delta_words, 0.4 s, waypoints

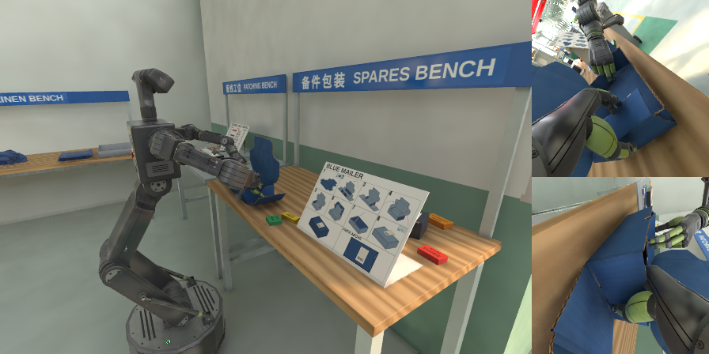R -34 514 1266, 57 74 36, -50 -4 86, 0, tips 16 41 124, 24 53 125, 6 52 124, -10 43 56, -22 42 50. L -162 463 1459, 22 97 6, -45 5 89, 66, tips 17 -11 125, 22 -97 125, 5 -87 123, -10 -43 56, -22 -42 51. Base. Camera 543, -1 31 95, 100 3 0

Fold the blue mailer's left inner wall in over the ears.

R right 1 down 3 near 1 tipaway 0 open 1t505533483i497488495m498482489r500499500l501499501 L left 5 up 3 away 6 tipnear 16 cw 1 tipleft 6 close 1t500500500i500504500m500500500r500500500l501501501 B500500500
